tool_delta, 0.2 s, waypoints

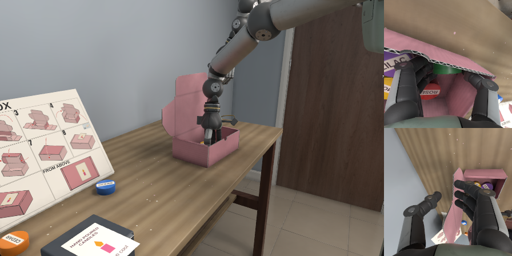R 102 158 1178, -38 91 14, 71 39 -59, 25, tips 0 -22 145, 23 21 146, 0 21 146, -23 21 146. L 72 390 935, -3 95 -30, -27 -29 -92, 49, tips 0 33 144, 23 -29 146, 0 -34 146, -23 -29 146. Base. Camera 423, 0 30 95, 100 -2 0

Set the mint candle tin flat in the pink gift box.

R500500500500501500501t500500500i500500500m500500501r500500501 L498498497504496505486t500496499i500500500m500506499r500501500 B500500500
